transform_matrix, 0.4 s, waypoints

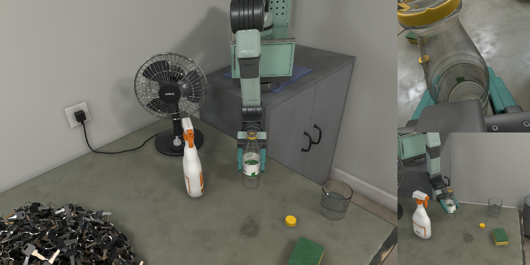R 556 -71 86, 89 -6 -45, -7 -100 0, 61. Camera 1292 -132 716, -83 -11 -55, -8 99 -8
matrix: 0.453 -0.070 0.889 0.556 -0.035 -0.998 -0.061 -0.071 0.891 -0.003 -0.454 0.086; gripper: 0.061

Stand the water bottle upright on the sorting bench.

matrix: 0.453 -0.070 0.889 0.556 -0.035 -0.998 -0.061 -0.071 0.891 -0.003 -0.455 0.085; gripper: 0.094
